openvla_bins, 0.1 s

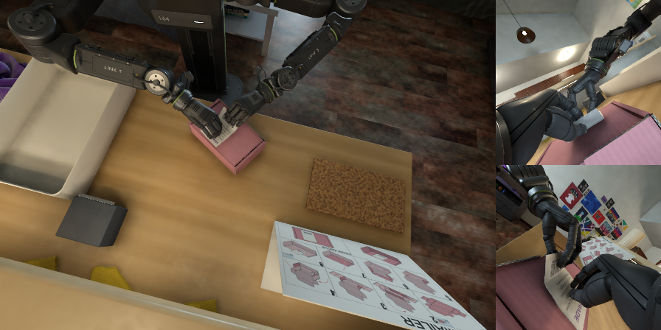R -99 -110 693, 28 50 82, 79 36 -49, 0, tips 13 35 103, 18 47 105, 4 48 105, -10 48 102, -23 50 92. L -57 -147 697, -64 54 55, 47 -30 83, 0, tips 12 -34 104, 18 -46 105, 4 -47 105, -10 -45 101, -23 -44 92. Base. Camera 711, 6 -30 -95

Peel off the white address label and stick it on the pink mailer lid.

128 128 128 128 128 128 14 128 128 128 128 128 128 128 128 128 128 128 128 128 128 128 129 128 128 128 128 128 32 128 132 128 128 125 128 128 125 128 128 125 128 128 123 128 128 128 128
